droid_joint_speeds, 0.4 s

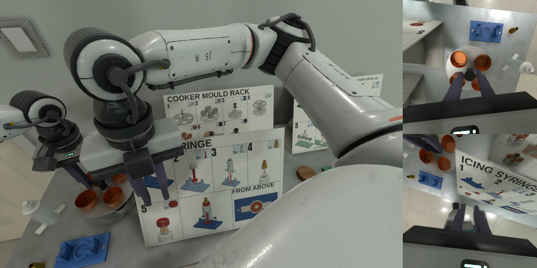R joints 101 27 -84 119 -73 94 107, 318 -60 1038, -5 1 -100, -23 -97 0, 25. L joints 95 15 -103 76 -83 80 -131, 522 59 923, 0 0 -100, 18 98 0, 40. Torso joints 387. Base. Camera 138 -47 1360, 59 -41 -69, -57 -82 0

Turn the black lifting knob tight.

[0.00, 0.00, 0.00, 0.00, 0.00, 0.00, 0.00, 0.80, 0.04, 0.00, -0.05, 0.02, 0.04, -0.04, 2.10, 0.69, 0.001, 0.000, 0.000, 0.000]
